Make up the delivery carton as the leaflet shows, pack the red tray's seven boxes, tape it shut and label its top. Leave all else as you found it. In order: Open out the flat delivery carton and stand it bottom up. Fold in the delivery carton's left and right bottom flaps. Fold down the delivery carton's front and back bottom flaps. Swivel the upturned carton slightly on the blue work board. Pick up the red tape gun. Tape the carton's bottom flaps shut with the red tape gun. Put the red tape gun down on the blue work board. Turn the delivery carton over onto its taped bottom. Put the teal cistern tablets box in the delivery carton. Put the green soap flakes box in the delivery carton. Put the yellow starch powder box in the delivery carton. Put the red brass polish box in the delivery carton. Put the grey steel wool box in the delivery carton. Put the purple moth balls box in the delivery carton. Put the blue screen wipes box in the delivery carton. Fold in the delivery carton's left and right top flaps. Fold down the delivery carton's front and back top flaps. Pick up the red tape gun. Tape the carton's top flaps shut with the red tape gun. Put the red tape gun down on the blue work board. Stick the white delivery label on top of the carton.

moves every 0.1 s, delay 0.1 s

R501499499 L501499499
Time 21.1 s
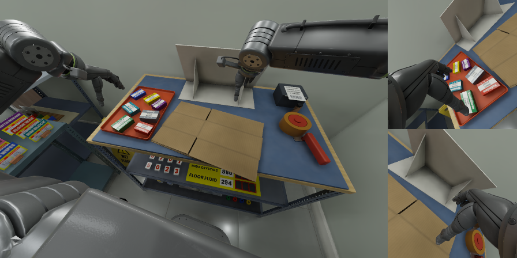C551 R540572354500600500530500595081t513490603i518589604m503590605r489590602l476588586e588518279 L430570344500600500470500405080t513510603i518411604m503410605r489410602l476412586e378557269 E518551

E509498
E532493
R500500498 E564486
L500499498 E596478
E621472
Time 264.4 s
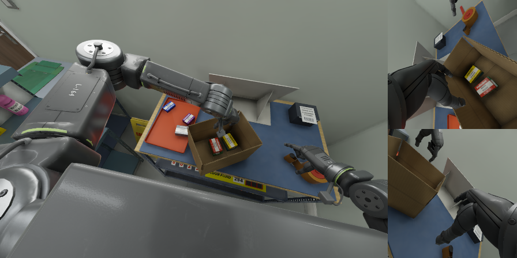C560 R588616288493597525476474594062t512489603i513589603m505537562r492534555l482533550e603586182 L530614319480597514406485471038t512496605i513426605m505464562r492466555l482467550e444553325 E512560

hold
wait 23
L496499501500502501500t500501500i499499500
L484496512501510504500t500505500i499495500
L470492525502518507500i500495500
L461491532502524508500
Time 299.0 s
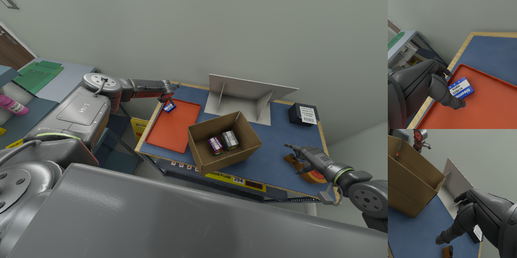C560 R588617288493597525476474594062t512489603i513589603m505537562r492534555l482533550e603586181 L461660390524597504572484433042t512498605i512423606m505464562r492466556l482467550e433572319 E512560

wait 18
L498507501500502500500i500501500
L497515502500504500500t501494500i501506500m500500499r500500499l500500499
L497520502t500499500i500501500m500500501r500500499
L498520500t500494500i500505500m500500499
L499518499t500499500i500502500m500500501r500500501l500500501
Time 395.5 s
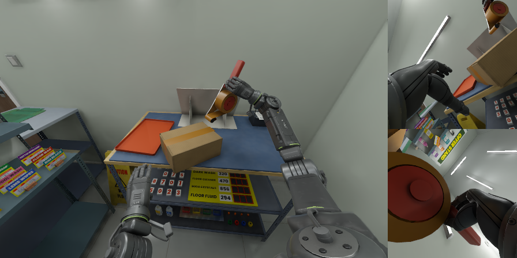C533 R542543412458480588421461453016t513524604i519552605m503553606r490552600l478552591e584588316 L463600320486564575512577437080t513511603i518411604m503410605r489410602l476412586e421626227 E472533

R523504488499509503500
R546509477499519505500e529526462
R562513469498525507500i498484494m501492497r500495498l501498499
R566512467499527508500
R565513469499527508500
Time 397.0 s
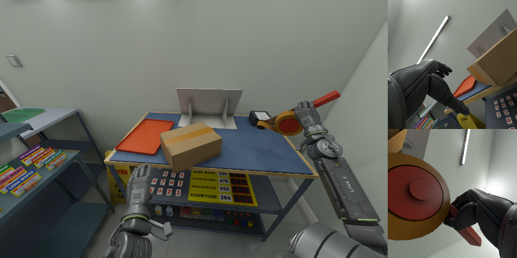C533 R623562379564491576438436545016t514524604i518553605m504553606r490552600l478551591e605606265 L462600320486564575512577437080t513511603i518411604m503410605r489410602l476412586e420626228 E472533

R567514472498528508500e505495486
R567513472499528508500e504496492
R568513472499528508500e503497498
R568514472499528508500e502497503
R568514472498528508500e502496508
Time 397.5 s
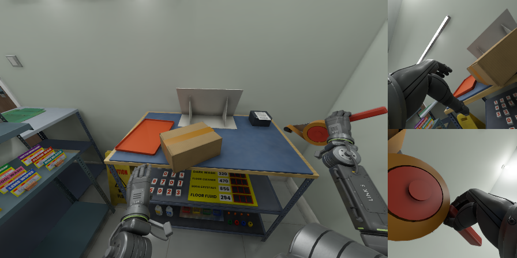C533 R655568367590502543469432567016t513524604i518553605m504553606r490552600l478551591e606604262 L462600320486564575512577437080t513511603i518411604m503410605r489410602l476412586e420626228 E472533

R567514473498528508500e502495514
R568514472498528508500e502494519
R568514473499528508500t500535483l500499500e503491525
R564513474499526508500e504487528
R543509481499519506500
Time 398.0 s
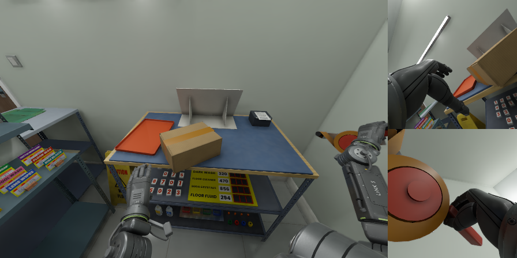C533 R686576354599513503507433574016t513524604i518552605m504553605r490552600l478551591e607601270 L462600320486564575512577437080t513511603i518411604m503410605r489410602l476412586e420626228 E472533

R520503489
hold
R500498498
hold
hold
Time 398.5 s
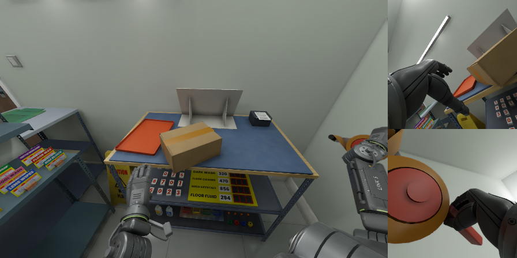C533 R691577352599516494515434573016t513524604i517552605m504552605r490552600l478552591e608600272 L462600320486564575512577437080t513511603i518411604m503410605r489410602l476412586e420626228 E472533

hold
hold
R499498499501500500500
hold
hold
hold
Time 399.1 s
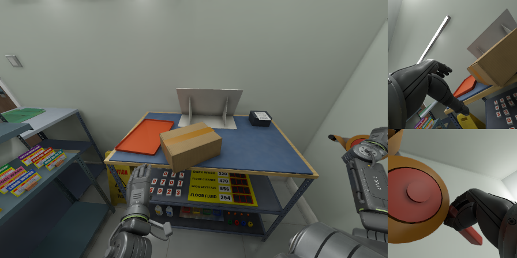C533 R691577352599516494515434573016t513524604i517552605m504552605r490552600l478552591e608600273 L462600320486564575512577437080t513511603i518411604m503410605r489410602l476412586e420626227 E472533

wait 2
B502501500
B510504501
Rm500492496l499499500 B522510502
B534515503
B543519504
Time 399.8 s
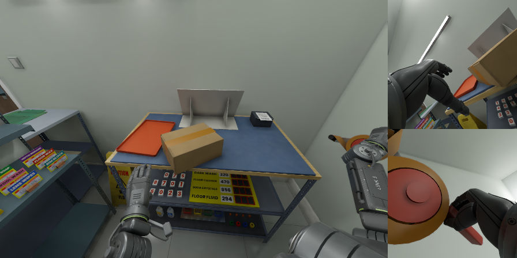C533 R691578352598516494515433573016t513524604i517552605m504552605r490552600l478552591e604600276 L461600320486564576511577437080t513511603i518411604m503410605r489410602l476412586e416626230 E472533

B550522504
R499498500l500498500 B555524504
B557525505
B556525505
B552523505
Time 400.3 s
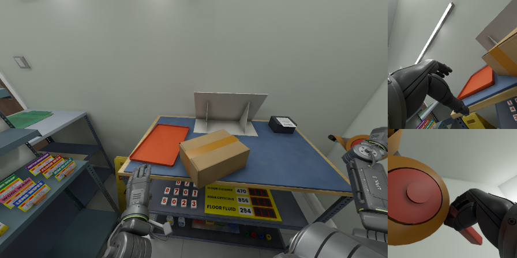C533 R691577352599516494515434573016t513524604i517552605m504552605r490552600l477551591e605600275 L462600320486564575512577437080t513511603i518411604m503410605r489410602l476412586e417626229 E472533

Rr500496499l500497499 B546520504
R501498496 B538516503
B527512502
B515507501
hold
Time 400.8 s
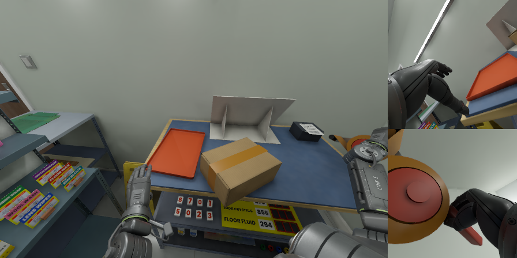C533 R692577351599516494515434573016t513524604i517552605m504552605r490552600l477551591e608600272 L463600319487565575512576437080t513511603i518411604m503410605r489410602l476412586e421626227 E472533

hold
hold
hold
hold
hold
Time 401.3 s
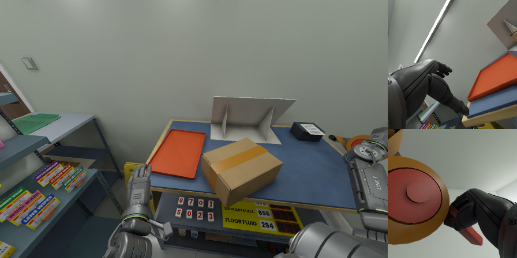C533 R691577352599516494515434573016t513524604i517552605m504552605r490552600l477551591e607600273 L462600320486564575512577437080t513511603i518411604m503410605r489410602l476412586e420626228 E472533

hold
hold
hold
hold
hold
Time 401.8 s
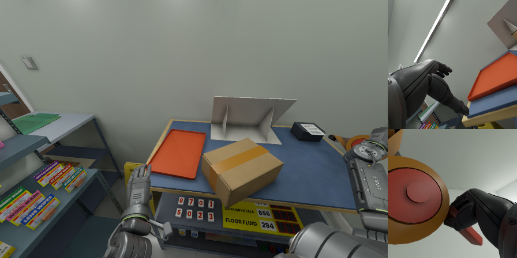C533 R691577352599516494515434573016t513524604i517552605m504552605r490552600l477551591e608600273 L462600320486564575512577437080t513511603i518411604m503410605r489410602l476412586e420626227 E472533

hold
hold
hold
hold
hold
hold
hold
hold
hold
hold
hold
Rt502535483m500493498r500495498l501498500
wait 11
E496500
E477498
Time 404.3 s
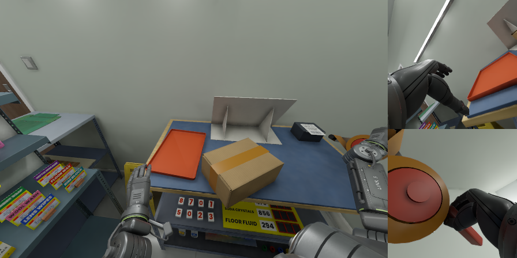C533 R691577353599516494515434573016t513524604i517552605m503552605r490552600l478551591e608600273 L462600320486564575512577437080t513511603i518411604m503410605r489410602l476412586e420626227 E472533

E447495
E413493
E387490
E376489
E381490
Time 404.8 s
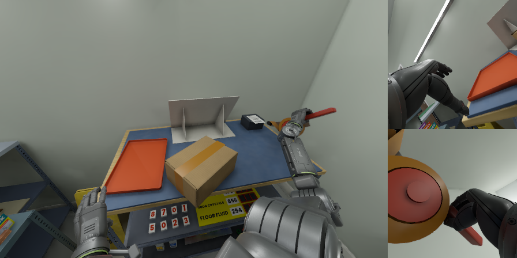C531 R618578423591516538481434572016t513524604i517552605m503552605r490552600l478551591e577601315 L426601293455564562538577448080t513511603i518411604m503410605r489410602l476412586e429627192 E446531

E403492
Rm501492497r501496499l499497499 E437495
hold
hold
hold
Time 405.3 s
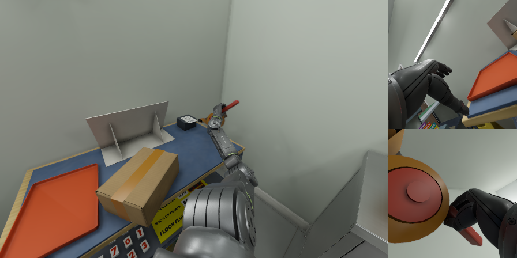C529 R544579451573516567458434562016t513524605i517552605m504552605r490552600l477550591e543601335 L408602263436564542554577465080t513511603i518411604m503410605r489410602l476412586e445627169 E426529

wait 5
Rm500493498r500496499l501497500
hold
hold
hold
hold
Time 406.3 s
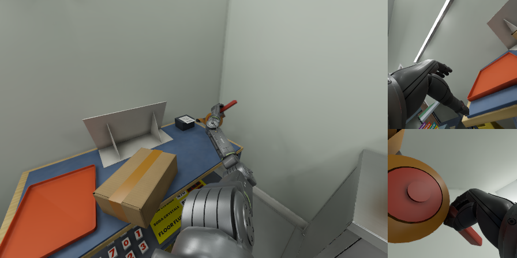C529 R543579451572516567457434562016t513524605i517552605m504552605r490552600l478550592e543601336 L408602263436564542554577465080t513511603i518411604m503410605r489410602l476412586e446627169 E426529

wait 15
Rt501535482l501496499
R500501501500498501500
R498510508499494501500
R497518515498490501500
R496523519498487500500
R496525520499486501500
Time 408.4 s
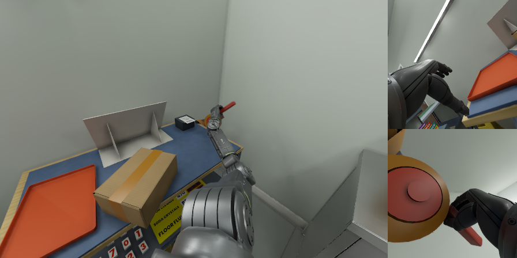C529 R542585456565517574451435558016t513524604i517552605m504552605r490552600l478550592e541600337 L408602263436564542554577465080t513511603i518411604m503410605r489410602l476412586e446627169 E426529

R495525521498486501500e490491511
R496523517496489502500e490489512
R498517508492499504500e489495508
R500511500488507507500
R500507496486512508500
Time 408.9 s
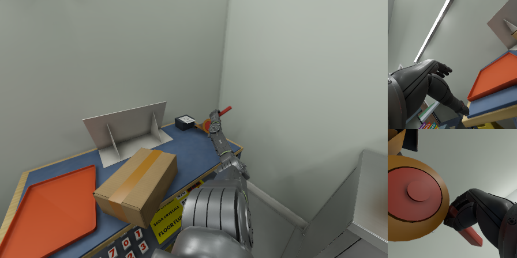C529 R540595463558526577449437559016t513524604i517552605m504552605r490552600l478550592e537598340 L408602263436564542554577465080t513511603i518411604m503410605r489410602l476412586e446627168 E426529

R501507494484515508500
R501507488478524514500
R501510481472533521500
R499514474468538529500
R498519470469539534500
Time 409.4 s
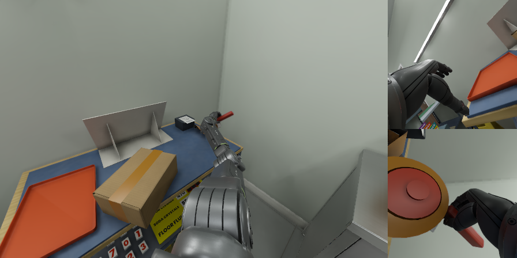C529 R541600458570557543485453587016t513524604i517553605m504552605r490551600l478550591e534593344 L408602263436564542554577465080t513511603i518411604m503410605r489410602l476412586e446627168 E426529

R498525467475537539500
R497532465483534541500
R493539466492529541500t498534483i500482493m501492497
R490542470499524538500
R493532479502517526500
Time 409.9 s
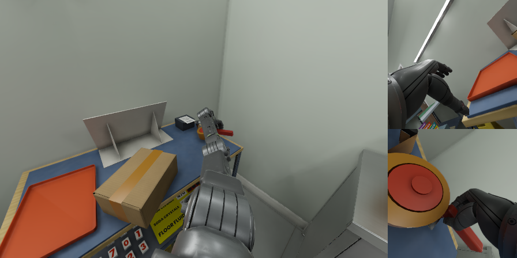C529 R538616443530595492548492587016t515525604i518554606m504552605r490550600l478548591e522585351 L408602263436564542554577465080t513511603i518411604m503410605r489410602l476412586e446627169 E426529

R497516488501509513500
hold
R500500497
R501500498
hold
Rt497534483m500493497l502497499
Rt499530487i498484494r500497499
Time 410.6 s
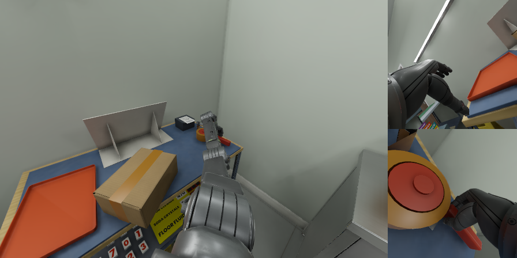C529 R536623439513599490558500581016t515525604i518554606m504553605r490551600l478549591e522591349 L408602263436564542554577465080t513511603i518411604m503410605r489410602l476412586e446627169 E426529

Rt497515496i499493498m500497499r500499500l501499500
Rt500499500i501500500m501500500r500501500l499500500
Ri501501500m500501500l499501500
Rt500499500i500502500m500502500r500502500l500502500
Rt499499500i500502500m500502500r500502500l500503500
Rt499497500i500504500m500504500r500504500l500504500
Rt498491500i500508500m500509500r500511501l500509501
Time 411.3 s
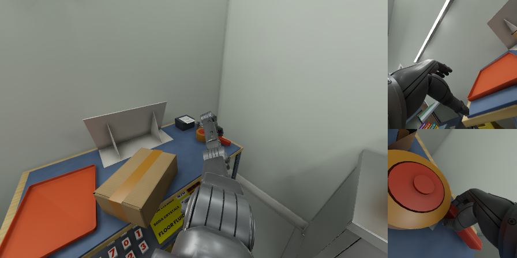C529 R536623439513599490558500581023t515521605i519557606m504556606r490554600l478553592e522591349 L408602263436564542554577465080t513511603i518411604m503410605r489410602l476412586e446627169 E426529

Ri499508500m499509500r500512501l500511501
Rt498495500r500508501l500510500
Rl499507499
Rr500500501
hold
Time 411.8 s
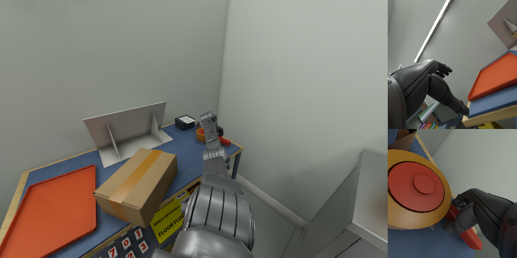C529 R536623439513599490558500581039t513514605i518565606m504565606r490565602l477566592e522591349 L408602263436564542554577465080t513511603i518411604m503410605r489410602l476412586e446627169 E426529

Rl500501500
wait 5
R500491499502500502500e491503500
R499480500505500505500e480506500
R499468499508500509500e472506501
R501460498511500513500e470502502
